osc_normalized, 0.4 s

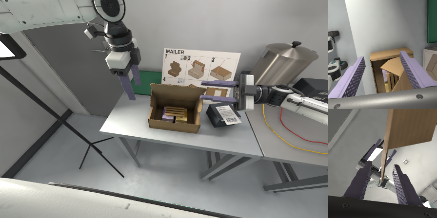R 497 -91 1102, -1 100 0, -84 -1 -55, 45. L 479 181 1087, 10 1 -100, 100 1 10, 75. Base. Head 9 49. Camera 147 12 1369, 65 10 -75, 15 -99 0

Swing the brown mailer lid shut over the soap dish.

[0.000, 0.000, 0.000, 0.000, 0.000, 0.000, 0.93, 0.000, 0.000, 0.000, 0.000, 0.000, 0.000, -0.17, 0.000, 0.000, 0.000, 0.000, 0.000]
